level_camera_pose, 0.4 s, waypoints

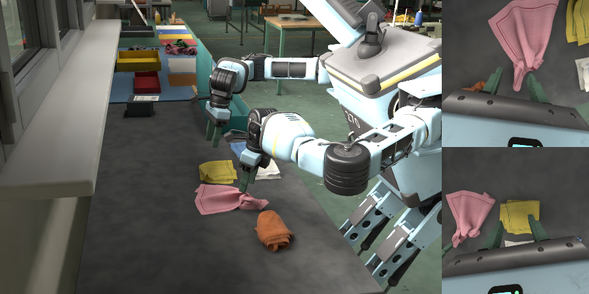R -20 578 1397, -17 98 -7, -35 0 94, 52. L 88 623 1177, -18 98 8, 44 1 90, 52. Base. Camera 710, 1 40 92, 100 -2 0
R495644599483598493465500594052 L522656544482598508544501590052 B500500500

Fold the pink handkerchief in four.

L509655540491599512580500560052
